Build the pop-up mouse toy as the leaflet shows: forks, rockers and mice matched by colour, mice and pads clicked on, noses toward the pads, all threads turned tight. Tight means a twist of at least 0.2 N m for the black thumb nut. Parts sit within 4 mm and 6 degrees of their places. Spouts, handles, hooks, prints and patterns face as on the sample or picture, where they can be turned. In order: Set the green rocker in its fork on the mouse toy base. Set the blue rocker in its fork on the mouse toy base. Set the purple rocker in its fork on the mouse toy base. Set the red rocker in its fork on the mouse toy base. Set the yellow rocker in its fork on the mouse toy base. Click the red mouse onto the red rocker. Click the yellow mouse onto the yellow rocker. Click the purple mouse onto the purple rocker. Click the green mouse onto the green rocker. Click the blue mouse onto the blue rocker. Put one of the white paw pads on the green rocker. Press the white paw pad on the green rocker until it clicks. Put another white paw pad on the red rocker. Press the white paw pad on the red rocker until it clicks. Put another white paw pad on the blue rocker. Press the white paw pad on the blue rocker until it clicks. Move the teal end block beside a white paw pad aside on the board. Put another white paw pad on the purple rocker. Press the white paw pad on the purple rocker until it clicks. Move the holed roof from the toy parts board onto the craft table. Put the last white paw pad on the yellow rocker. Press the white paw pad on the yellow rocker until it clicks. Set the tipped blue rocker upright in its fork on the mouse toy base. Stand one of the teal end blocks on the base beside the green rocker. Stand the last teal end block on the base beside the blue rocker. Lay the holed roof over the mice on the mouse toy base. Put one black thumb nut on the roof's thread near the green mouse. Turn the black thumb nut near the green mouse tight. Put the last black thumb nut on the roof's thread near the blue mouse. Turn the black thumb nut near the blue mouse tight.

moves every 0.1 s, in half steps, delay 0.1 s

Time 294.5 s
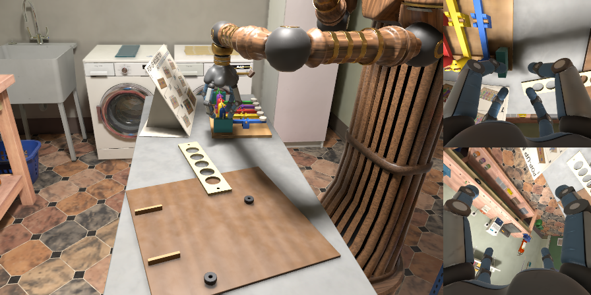C528 R447497567445582483525497403195t500390679i609500679m500609679r391500679e563491532 L498618552500600500580500439075t500548679i547500679m500453679r453500678e540539457

L467504378499484498500t500518500i519500500m500481500r481500500e540506426
L467504378500484500500t500514500i516500500m500485500r485500500e545504426
L471508386498484501500e540506439
L471506401498486501500e533508453
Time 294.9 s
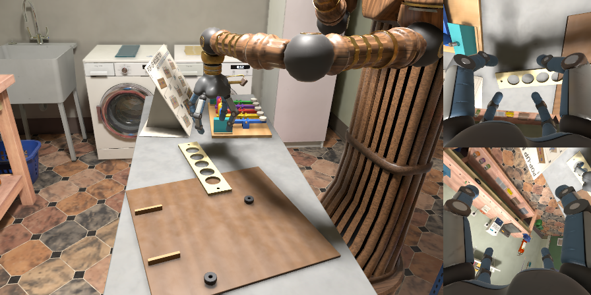C528 R447497567445582483525497403195t500390679i609500679m500609679r391500679e563491532 L491620526500600501586500449119t500570679i569500679m500431679r431500679e549540440

L477516418498490501500e524514467
L482542438498492501500e518522476
Re492504502 L488566455498494501500e511536486
L494570472498496501500e505542496
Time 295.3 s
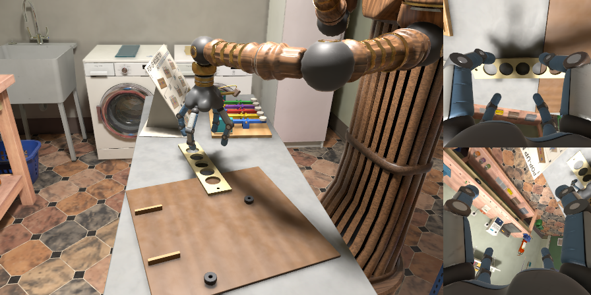C528 R447496567445582483525497403195t500390679i609500679m500609679r391500679e563491532 L485625507500600501590500457126t500573679i573500679m500427679r427500679e555542430

L497552488e499530503
L501528497
hold
hold
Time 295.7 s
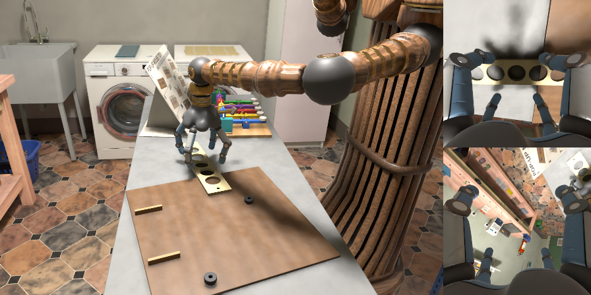C528 R447497567445582483525497403195t500390679i609500679m500609679r391500679e563491532 L484637502500600500591500458126t500573679i573500679m500427679r427500679e557549429

hold
hold
hold
hold
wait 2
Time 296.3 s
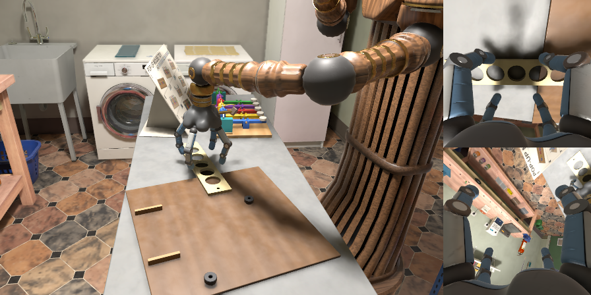C528 R447497567445582483525497403195t500390679i609500679m500609679r391500679e563491532 L484637502500600500591500458126t500573679i573500679m500427679r427500679e557549429

L500506504499498498500
L500516504497498499500
L500528504497500499500
L501534502497500499500t500497500i497500500m500503500r503500500
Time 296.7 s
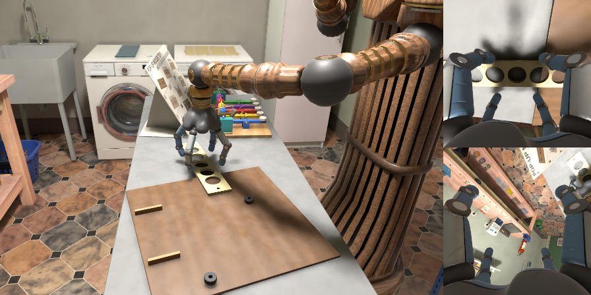C528 R447497567445582483525497403195t500390679i609500679m500609679r391500679e563491532 L484639502501600499591499459126t500573679i573500679m500427679r427500679e556550430

L501530502t500491500i492500500m500508500r509500500
L502520504t500488500i488500500m500512500r512500500
L504508503t500499500i498500500m500502500r502500500
Lt500496499i493500499m500507499r506500499
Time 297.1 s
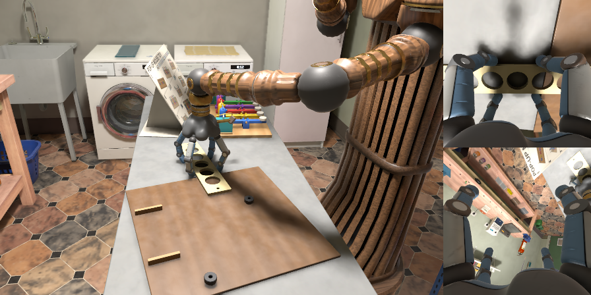C528 R447497567445582483525497403195t500390679i609500679m500609679r391500679e563491532 L483646503501600498591499459111t500565679i566500679m500434679r435499679e555554432

Lt500491498i486500497m500516497r515501497
Lt500484497i477500495m500524495r523501495
Li479500496m501521496r521501496
Lm502518497
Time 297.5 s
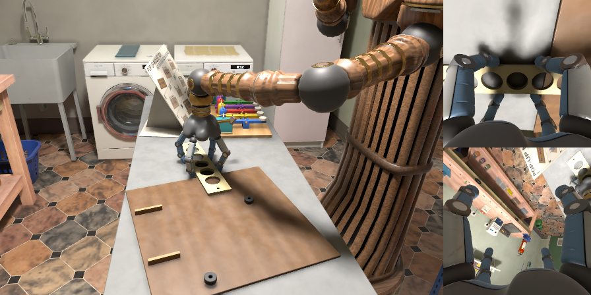C528 R447497567445582483525497403195t500390679i609500679m500609679r391500679e563491532 L484646503501600498591499459105t500563678i563501678m499438678r438498678e555554432

Li481498497
Lr519503497
Li481497497
hold
L501496502m503518497r519504496
L501476502e494482505
L501448506
L503414516500502500500i481496496r519505496
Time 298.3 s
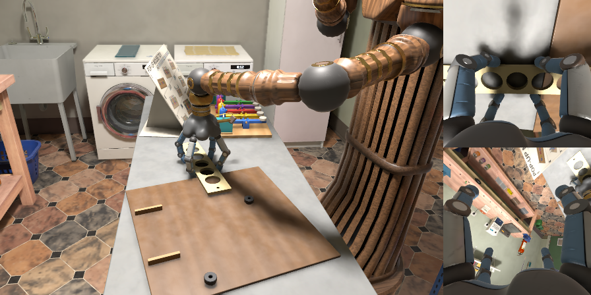C528 R447497567445582483525497403195t500390679i609500679m500609679r391500679e563491532 L484645502501600498591498459105t500563678i562501678m499438678r438498678e555552431

L506394528e489448510
L510402549500504500500e482452522
Re494500501 L510426568500506500500e474466534
L512454587500506500500e467480547
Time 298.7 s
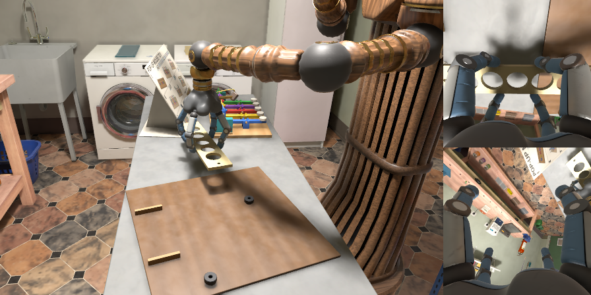C528 R447496567445582483525497403195t500390679i609500679m500609679r391500679e563491532 L485624508501600498591499457105t500563678i562501678m498438678r438498678e554541433

L516474601500506500500i481495496m504518496r519506496e458494562
L517478616500510500500e453496575
L520476628502510499500e451496585
L522476631502510499500e454494590
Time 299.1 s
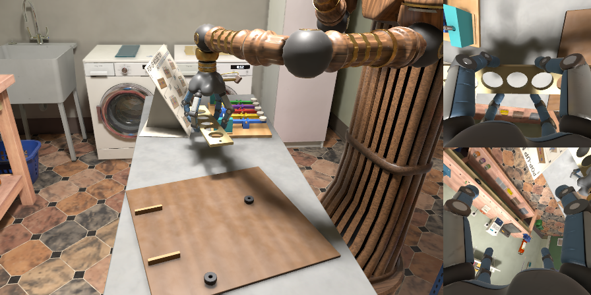C528 R447497567445582483525497403195t500390679i609500679m500609679r391500679e563491532 L488617530500600498588499452105t500563678i562501678m498438678r438499678e545538445

L522478631500510500500e459494592
L520478632501510502500e461500600
L520476632503510501500i481494497m505518497r519507496e466498602
L522478631503512501500e472494606
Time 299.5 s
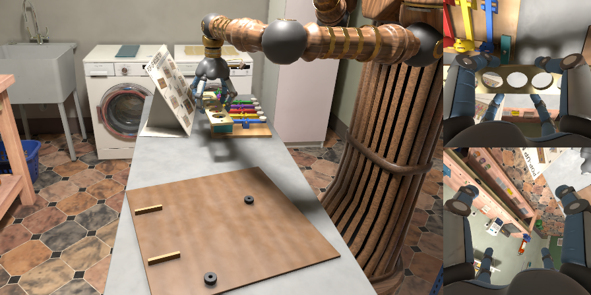C528 R447497567445582483525497403195t500390679i609500679m500609679r391500679e563491532 L491613555501600498585498447105t500563678i562501678m498438678r438499678e536536466

L523478628503512501500e478496608
L521478620503510501500e484498603
L517480607503508501500e490498595
L515484588501506502500e495500580
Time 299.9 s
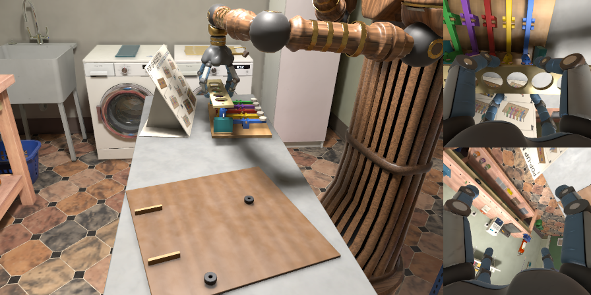C528 R447497567445582483525497403195t500390679i609500679m500609679r391500679e563491532 L496608584501600499580499440105t500563678i562501679m498438678r438499678e531534490

L513490571501506502500i481494496m506518496r519508496e498504563
L510514550e500514542
L507538534503502501500e499526527
L503548516e499530516
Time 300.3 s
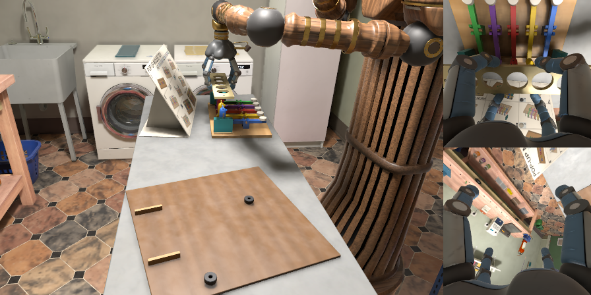C528 R447497567445582483525497403195t500390679i609500679m500609679r391500679e563491532 L499607604501600499577499436105t500563678i562501679m499438678r438499678e531534506

L504546505e499528503
L504526500
hold
Li481493496m507518496r519509496
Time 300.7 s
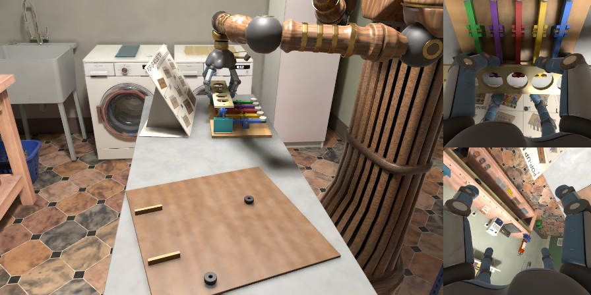C528 R447497567445582483525497403195t500390679i609500679m500609679r391500679e563491532 L499616606501600500576499435105t500563678i562501679m499438678r438499678e530539508

hold
L502498499
hold
L501498497
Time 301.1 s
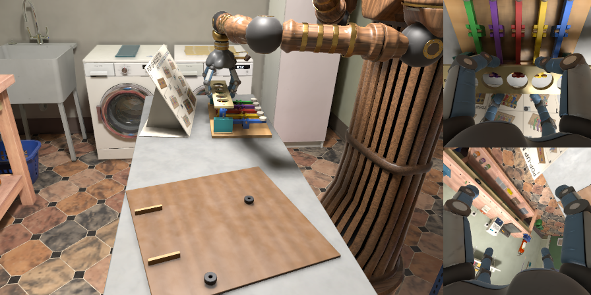C528 R447497567445582483525497403195t500390679i609500679m500609679r391500679e563491532 L499616606500600500576500435105t500563678i562501679m499438678r438499678e530539507

L503498496
hold
hold
hold
L504508498501502502500i481492496m508518496r519510496
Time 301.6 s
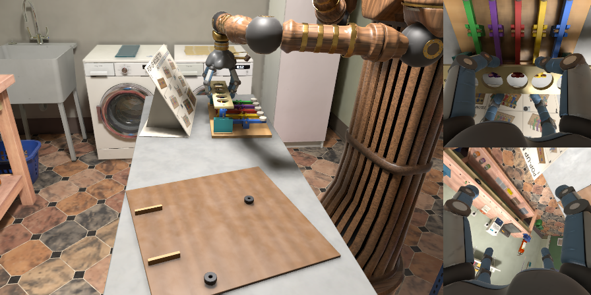C528 R447497567445582483525497403195t500390679i609500679m500609679r391500679e563491532 L499616606500600500576500435105t500563678i562501679m499438678r438499678e530539507

L505518496504502503500
L505526496
L503528496
L502528499
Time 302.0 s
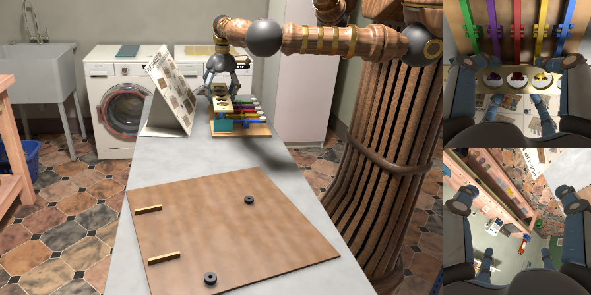C528 R447497567445582483525497403195t500390679i609500679m500609679r391500679e563491532 L499620606499600502576502435105t500563678i562501679m499438678r438499678e530542505

L503526501e501512497
L503522501
L502516499m509518496r519511496
hold
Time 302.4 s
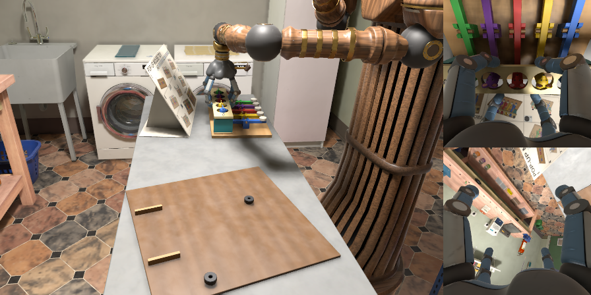C528 R447497567445582483525497403195t500390679i609500679m500609679r391500679e563492532 L499627606499600502576502435105t500563678i562501679m499438678r438499678e530545506

hold
L504500498501500502500
hold
hold
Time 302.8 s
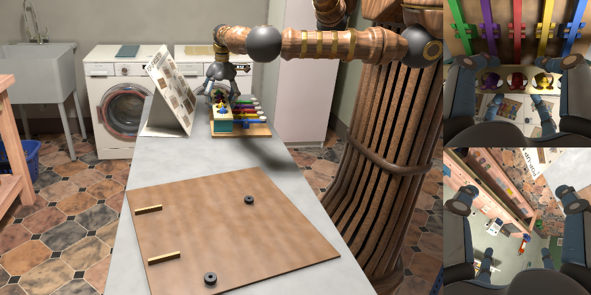C528 R447497567445582483525497403195t500390679i609500679m500609679r391500679e563491532 L499628606499600502576502435105t500563678i562500679m499438678r438500678e530546506

L502500499t500491498i486496497m507514497r515508497
Lt500497499i495498499m503505499r505503499
Lt500501500i501500500m500499500r499500500
Lt500501500r499500500
Lt500501500i502499500m500498500r498500500
Lt500502500i502499500m501498500r498501500
Lt500506500i507499500m501493500r494501500
Lt500508500i509499500m502491500r492502500
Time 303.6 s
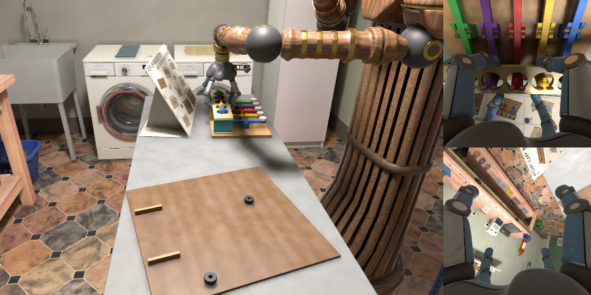C528 R447497567445582483525497403195t500390679i609500679m500609679r391500679e563491532 L499628606499600502576502435110t500565678i565501678m498436678r435499678e530546505

Li506499500m502493500r494501500
Lt500502500m501497500r497500500
L502494499
L504478498
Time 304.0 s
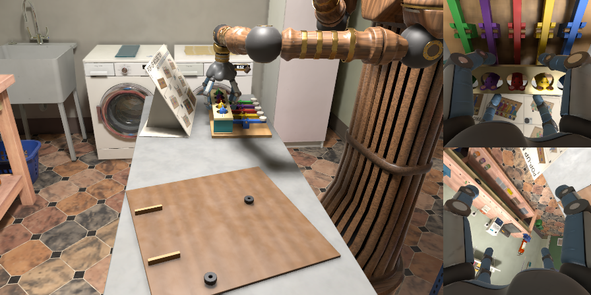C528 R447497567445582483525497403195t500390679i609500679m500609679r391500679e563491532 L499628606499600502576502435125t500573678i572500679m500428679r428500678e530546505

L505460496t500497500i497500500m500503500r503500500
L506454484t500491500i492500500m500508500r509500500
L506458471t500488500i488500500m500512500r512500500
L507474450t500488500i488500500m500512500r512500500e501482451
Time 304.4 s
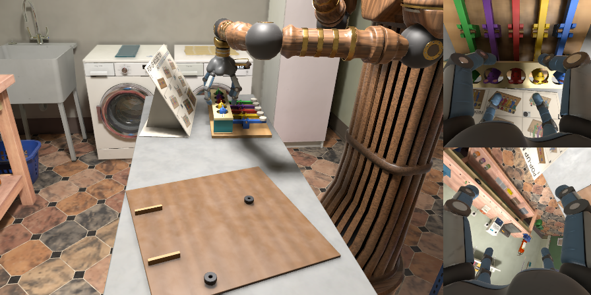C528 R447497567445582483525497403195t500390679i609500679m500609679r391500679e563491532 L500621604498600502576502435119t500569678i569500679m500431679r431500678e530543503

L510492431t500489500i488500500m500512500r512500500e502492435
L515500414499500498500t500489500i488500500m500512500r511500500e506498420
L516502397t500489500i488500500m500512500r511500500e512502404
L518502383499498498500t500490500i488500500m500512500r511500500e520500391
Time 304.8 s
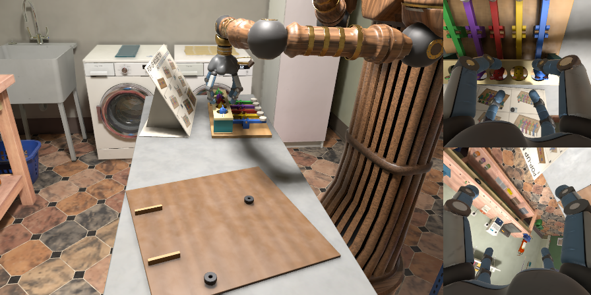C528 R447497567445582483525497403195t500390679i609500679m500609679r391500679e563491532 L501618590498600502576503435089t500554678i555500679m500445679r446500678e531539489

L518500374t500490500i488500500m500511500r511500500e528498385
L520502369t500490500i488500500m500512500r511500500e537498381
L519500367t500490500i488500500m500512500r511500500e543502385
L520502369497498499500t500490501i489500500m500512500r511500500e551500388
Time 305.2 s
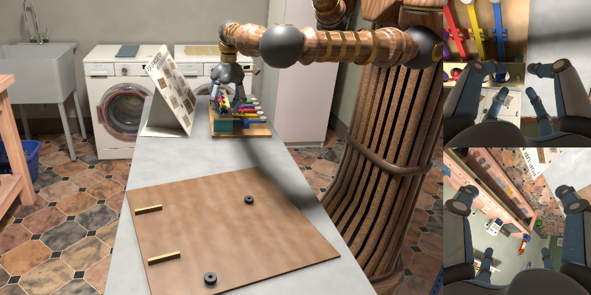C528 R447497567445582483525497403195t500390679i609500679m500609679r391500679e563492533 L505619566499600502576503435066t500543678i543500679m500457679r457500679e537539462

L520504369t500491501i495500500m500505500r505500500e559500390
L518502370t500496500i495500500m500505500r505500500e564504397
L517498371i497500499m500503499r503500499e569498403
L519502372496498497500t500495497i489500496m500511496r510500496e573496411
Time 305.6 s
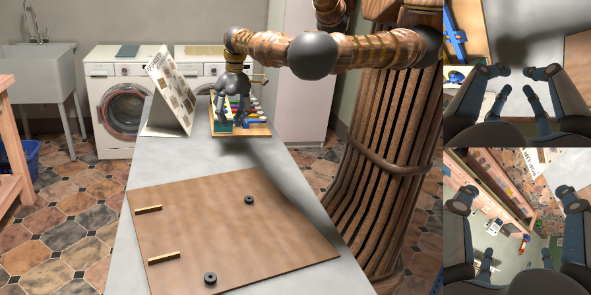C528 R447496567445582483525497403195t500390679i609500679m500609679r391500679e563491532 L509619533498600502577503436042t500530679i532500679m500468679r467500679e551538437

L519502372t500499500i499500500m500501500r501500500e579498414
L517500372t500495499i494500498m500506498r506500498e585498418
L520502373499498498500t500492497i490500495m500510495r510500496e589500425
L520502373t500501501i503500502m500497502r498500502e588502434
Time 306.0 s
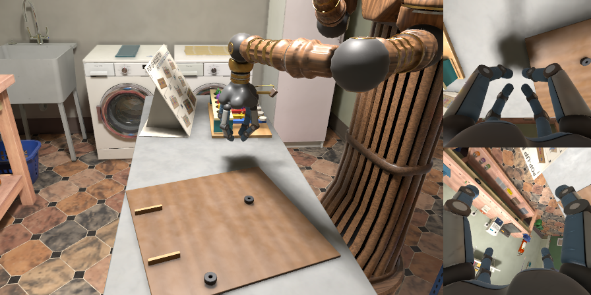C528 R447497567445582483525497403195t500390679i609500679m500609679r391500679e563491532 L513620504499600501577502437034t500528678i526500677m500474677r472500677e570537416

L518500374i507500503e586498444
L517502377i509500504m500491504e585496451
L516502384497498499500t500503501
L515502400
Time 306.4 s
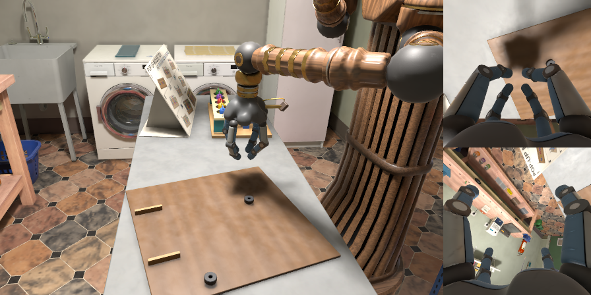C528 R447497567445582483525497403195t500390679i609500679m500609679r391500679e563492533 L517621475500600502578501437036t500528679i528500679m500472679r472500679e591537402

L514508416
L510532436e533514486
L507556453
L504560471
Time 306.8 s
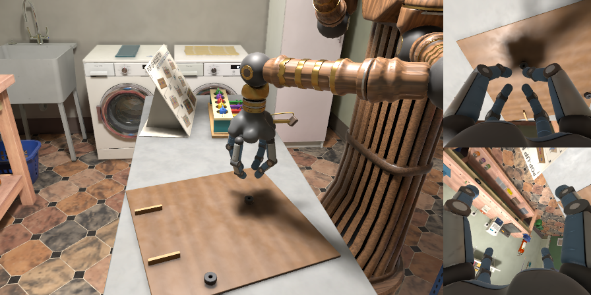C528 R447496567445582483525497403195t500390679i609500679m500609679r391500679e563491533 L519624456500600501578501438039t500530679i529500679m500471679r471500679e604539396

L503550488
L504526498
hold
L502498504
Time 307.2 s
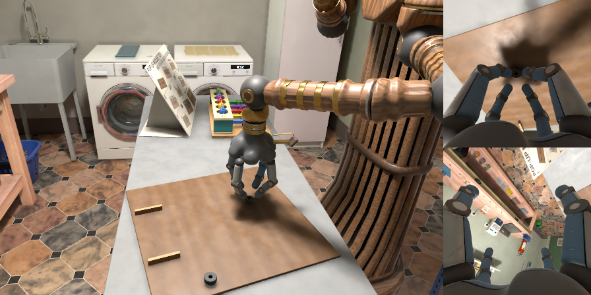C528 R447497567445582483525497403195t500390679i609500679m500609679r391500679e563491533 L520635451500600501578500438039t500530679i529500679m500471679r471500679e606545395

hold
hold
hold
L502498504
L503496505
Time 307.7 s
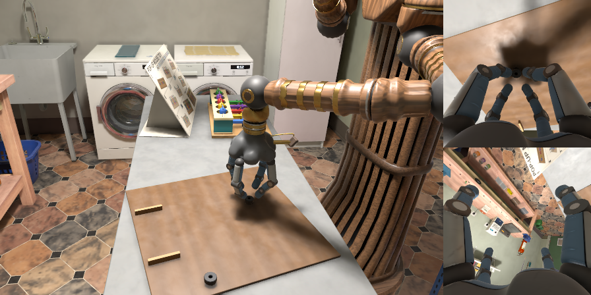C528 R447497567445582483525497403195t500390679i609500679m500609679r391500679e563491533 L520635451500600500578500438039t500530679i529500679m500471679r471500679e606545395

hold
hold
hold
L501506502
L502516504
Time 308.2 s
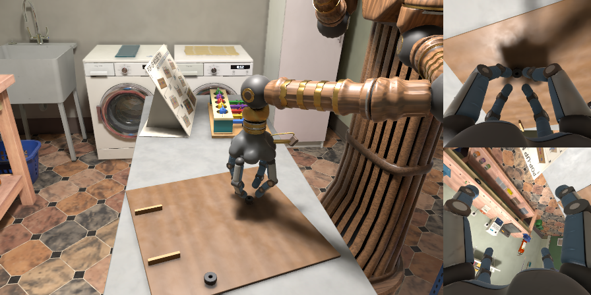C528 R447497567445582483525497403195t500390679i609500679m500609679r391500679e563491533 L520635451500600500578500438039t500530679i529500679m500471679r471500679e606545395

L502530504e489516505
L502538504t500497500i497500500m500503500r503500500e489520505
L501530502t500495500i495500500m500505500r506500500e493518503
L504520503t500495500
